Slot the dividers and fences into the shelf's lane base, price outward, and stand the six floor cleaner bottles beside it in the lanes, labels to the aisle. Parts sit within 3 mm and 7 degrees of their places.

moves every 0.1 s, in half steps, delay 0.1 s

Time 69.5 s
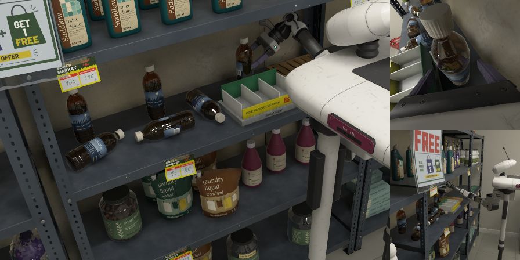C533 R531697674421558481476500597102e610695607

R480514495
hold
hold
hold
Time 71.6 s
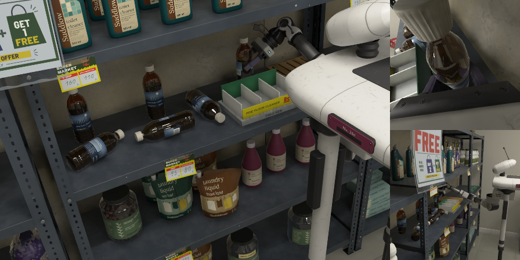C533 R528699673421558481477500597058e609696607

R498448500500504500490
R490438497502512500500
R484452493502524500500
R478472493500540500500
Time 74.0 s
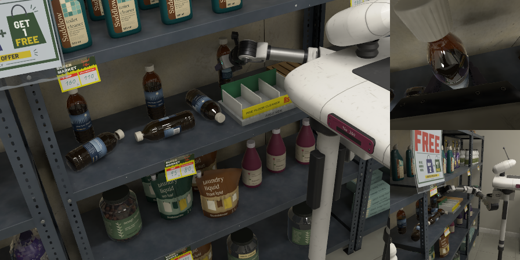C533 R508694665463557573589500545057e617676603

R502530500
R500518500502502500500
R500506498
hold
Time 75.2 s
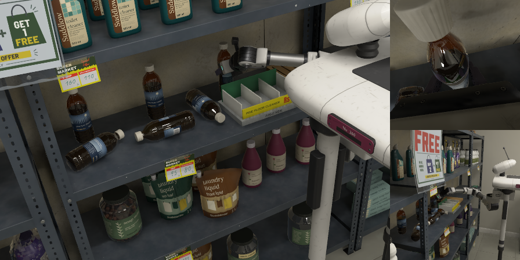C533 R508699665464556574590500544057e618678603

hold
hold
R500498498500500500540
R500500500500500500540
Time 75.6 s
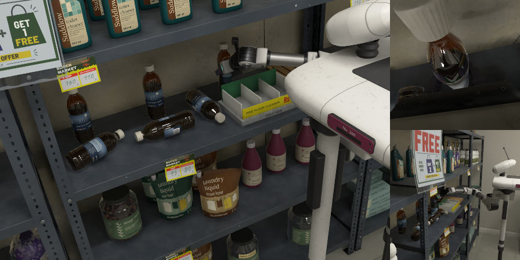C533 R508699665464556574590500544057e618678603

R500500500500500500540
R500500500500500500540
R500500500500500500530
hold
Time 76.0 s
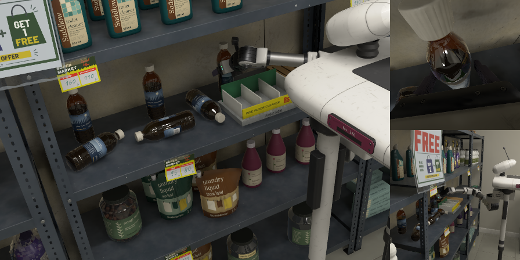C533 R508699665464556574590500544101e618678603

hold
hold
R500504500500482500500
R498506498498464500500
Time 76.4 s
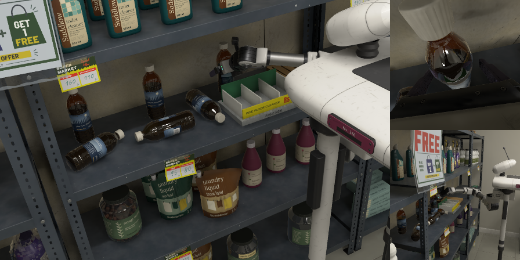C533 R508699665463556574589499545110e619679603

R498504498498450500500
R496502496498442500500
R496500498500436500500
R498498498500436500500
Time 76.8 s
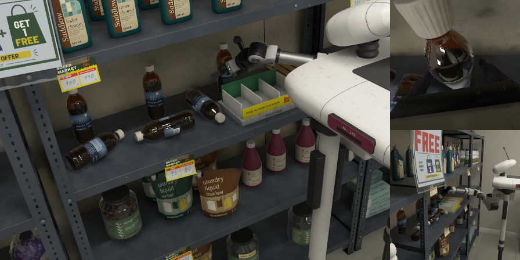C533 R508700664440558555568500574110e627685600

R498498496500436502500
R498500494500436500500
R496500494500434500500
R496500494502434500500
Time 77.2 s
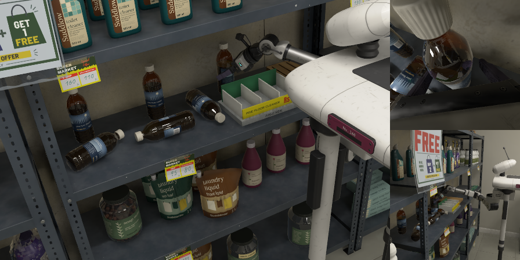C533 R507699663422558524529500596110e624694602

R498500494500434500500
R500500494500436500500
R498500494500438500500
R498502494502442500500
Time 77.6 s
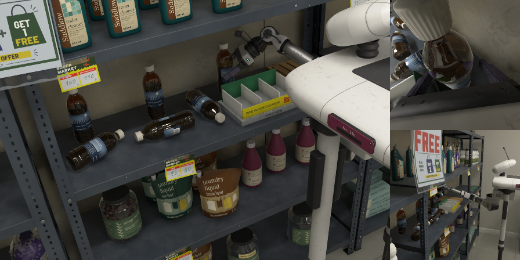C533 R507699662419557487485500599110e609697607

R500498494502452500500
R500498496500466500500
R500500498500482498500
hold
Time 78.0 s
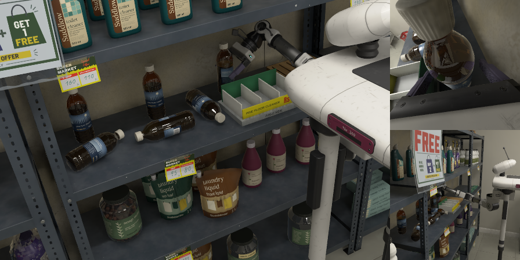C533 R507699661427557464456500590110e595692609

hold
R502500500500500500460
R502500500500500500460
R500500500500500500460
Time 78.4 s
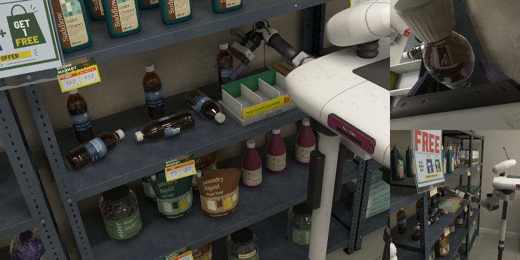C533 R507699661428558463454500589110e595692610

hold
hold
R500500500500500500460
R500500500500500500470
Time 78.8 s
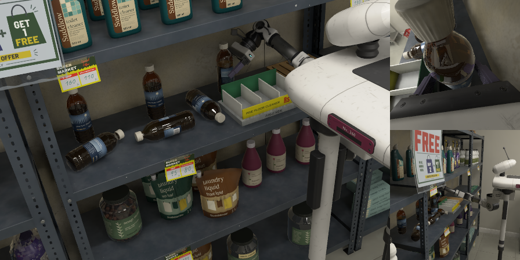C533 R507699661428558463454500589073e595692610

hold
hold
hold
hold
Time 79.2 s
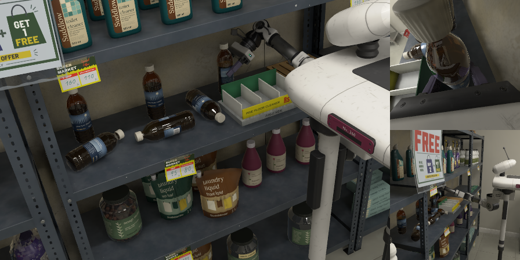C533 R507699661428558463454500589059e595692610

hold
R500474500500502500500
R500446498500506500500
R499426490500516504500
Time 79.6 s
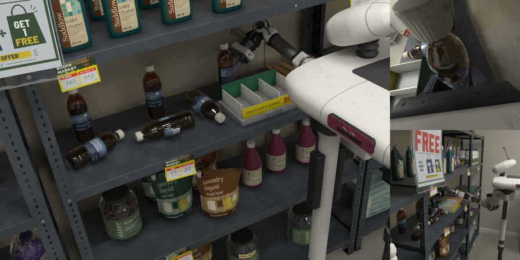C533 R507697662427558464455500589058e595690609

R501428484500528506500
R503436480498544506500
R505438476498554508500
R506440470499560510500
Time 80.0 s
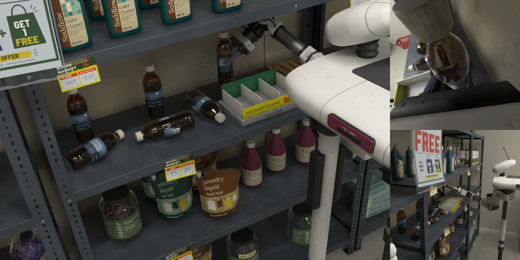C533 R507684659419556481477500597058e611689606

R508442466501562510500
R508448464501562510500
R512454463502562508500
R514464461502562506500e569414444
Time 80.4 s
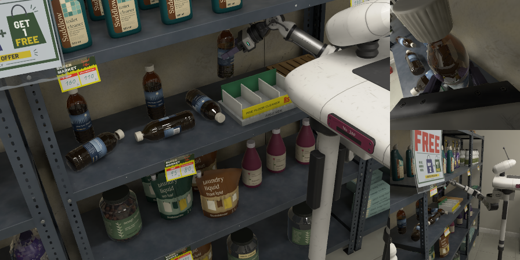C533 R508673652415550518520499598058e630680597

R516474457502560506500
R519486453500560504500e533394440
R521494451498560500500e510422462
R523500449494562496500e482464499
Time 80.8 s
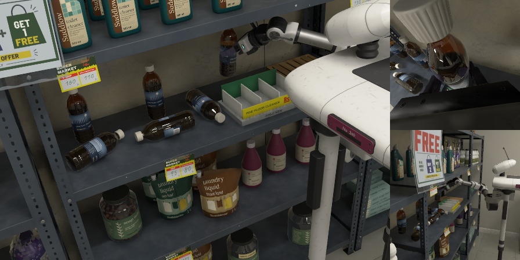C533 R512669643430548553559499581058e637661587

R523500453490560495500e461492526
R518502461488550495500e452496531
R514506469490540495500e454496528
R509520478492526496500e467500520
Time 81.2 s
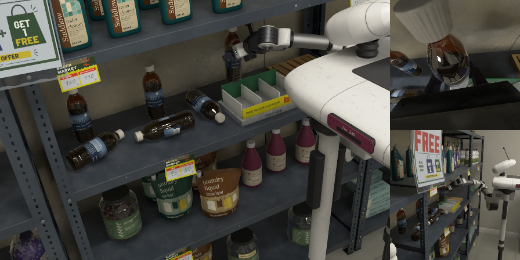C533 R516670634455554571585500553058e629659591

R507532488494514498500e485504511
R504526496496506500500
hold
hold
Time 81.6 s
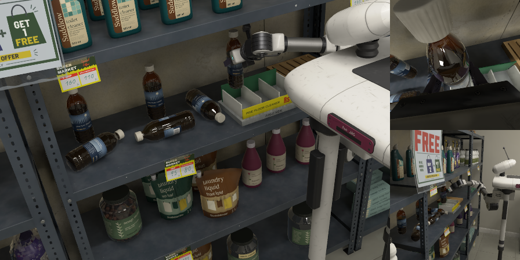C533 R517675632463557574589500545058e627660593

hold
hold
hold
hold
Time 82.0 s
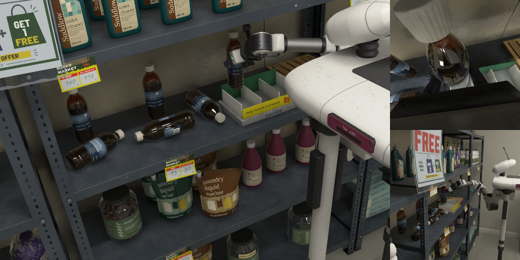C533 R517675632463557573589500545058e627660593

R502528498
R502560498
R500578498
R500570498
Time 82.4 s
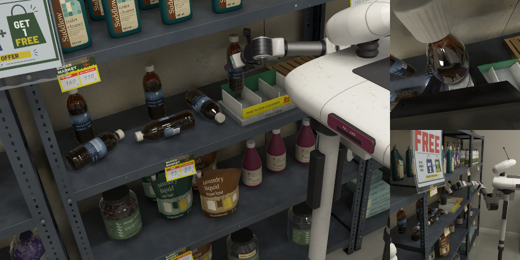C533 R517683632463557574589500545058e628664594

R500552496
R502532498
R502514498
hold
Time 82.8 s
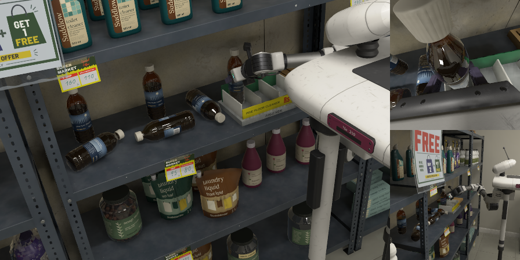C533 R517693632463557573589500545058e629668595

hold
hold
R500502500500500500523
hold
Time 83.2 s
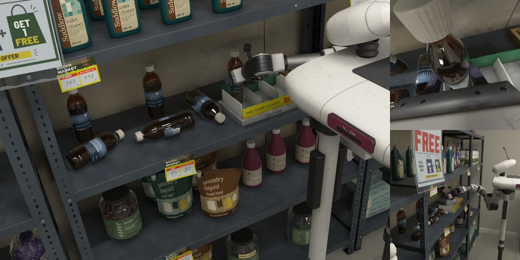C533 R517693632463557574589500545058e629668595

hold
hold
hold
hold
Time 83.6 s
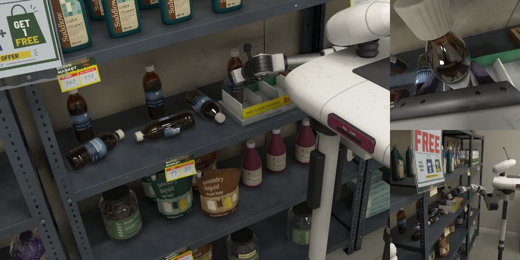C533 R517693632463557574589500545081e629668595

hold
hold
R514480473
R525460447
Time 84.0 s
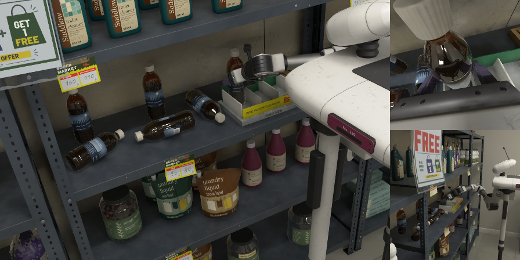C533 R517693631463557574589500545081e630668594

R528450435
R517458439500498498500
R493470442500492500500
R465480440502486500500
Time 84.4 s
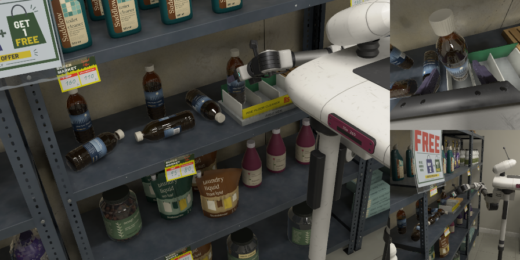C533 R522684619462556573589500546081e632663591

R429486438504476502500
R401490441504466502500
R381494449504460504500
R370494461506458506500e420504536
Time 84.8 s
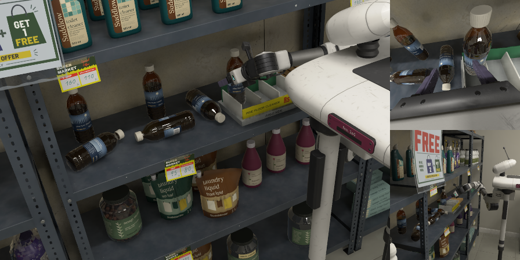C533 R507682607448554566579500562081e620661597

R364494469506456506500e418510534
R363492475506454506500
R363494478504454506500
R363494482504454508500
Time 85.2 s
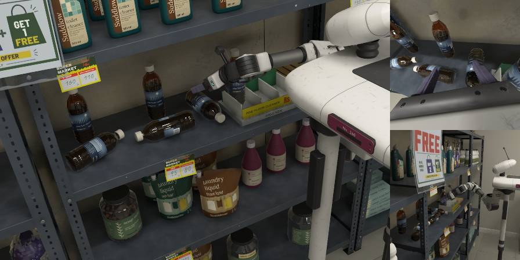C533 R479680600429550549556500583081e603664603

R367494483504456508500
R375494483504458508500e421526516
R399496484504466506500
R428496490502476506500
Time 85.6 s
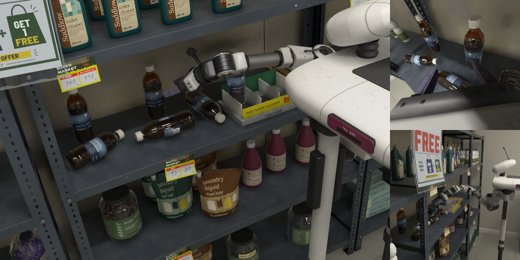C533 R453679596415546527530500595081e587669607

R462498496500486504500
hold
hold
hold
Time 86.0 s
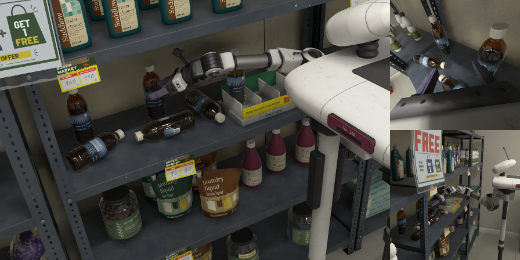C533 R446679595412544519521500598081e584670607

hold
R500500500
B499503500
B498509500
B496517500
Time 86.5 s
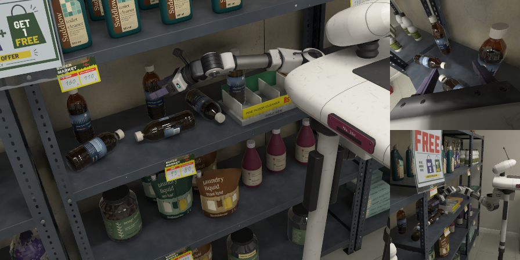C533 R446679594412544519522500598081e583671606

B494524501
B492530501
B491535501
B491539501
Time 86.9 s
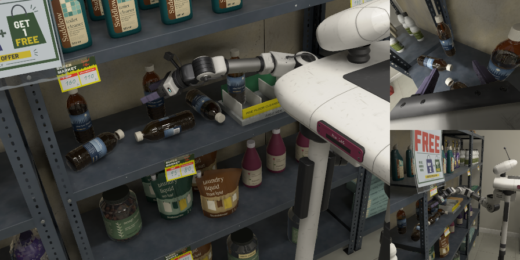C533 R436679586412544519521500598081e573671599

B490541501
B490542501
B489543501
B490542501
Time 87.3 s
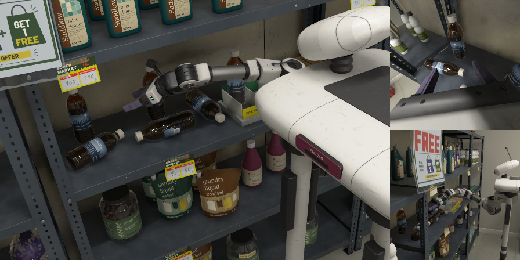C533 R422679574412544519521500598081e559671587

B490540501
B491537501
B492532501
B493527500
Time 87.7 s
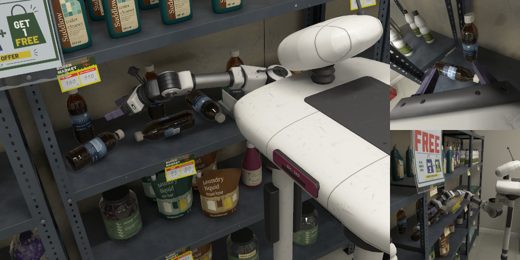C533 R410679563412544519521500598081e547671577

B495520500
B497514500
hold
hold
